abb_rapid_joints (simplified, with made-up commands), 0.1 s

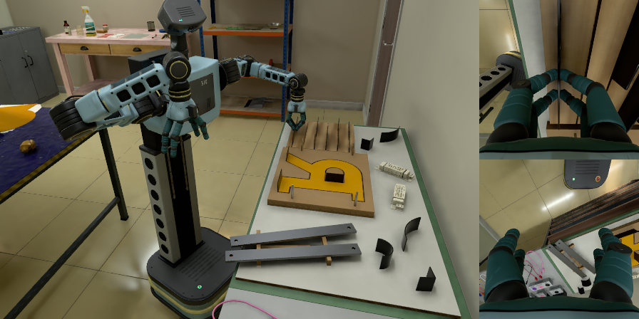R joints 128 73 -94 124 -61 110 146, 337 -269 326, 0 0 -100, 0 100 0, 112, tips 19 -66 131, 19 66 131, -19 66 131, -19 -66 131. L joints 109 121 -117 122 -104 87 28, 264 492 67, 0 0 -100, 91 41 0, 0, tips 19 6 130, 19 -7 131, -19 -7 131, -19 7 131. Torso joints 697. Base. Camera 1042 -878 794, -55 67 -50, 78 62 -3
T_ROB_R: MoveAbsJ [128.4,72.5,-94.4,123.8,-61.4,109.7,145.9], v10, fine, tool0;
T_ROB_R: g_MoveTo 111.7;
T_ROB_R: Set_thumb [18.6,-65.9,131.1];
T_ROB_R: Set_index [18.6,65.7,131.2];
T_ROB_R: Set_middle [-18.6,65.7,131.2];
T_ROB_R: Set_ring [-18.6,-65.7,131.2];
T_ROB_L: MoveAbsJ [109.0,121.4,-116.9,122.4,-104.0,86.6,27.9], v10, fine, tool0;
T_ROB_L: g_MoveTo 0.0;
T_ROB_L: Set_thumb [18.6,6.3,130.4];
T_ROB_L: Set_index [18.6,-7.3,130.8];
T_ROB_L: Set_middle [-18.6,-7.0,130.8];
T_ROB_L: Set_ring [-18.6,6.6,130.5];
Set_torso [696.8];
Set_base [0.0,0.0,0.0];

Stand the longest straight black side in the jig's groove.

T_ROB_L: MoveAbsJ [109.1,121.5,-115.7,122.8,-103.3,87.8,28.0], v50, fine, tool0;
T_ROB_L: Set_thumb [18.6,-5.3,124.4];
T_ROB_L: Set_index [18.6,10.8,121.0];
T_ROB_L: Set_middle [-18.6,11.7,120.8];
T_ROB_L: Set_ring [-18.6,-10.4,120.7];
Set_base [-0.1,0.0,0.0];
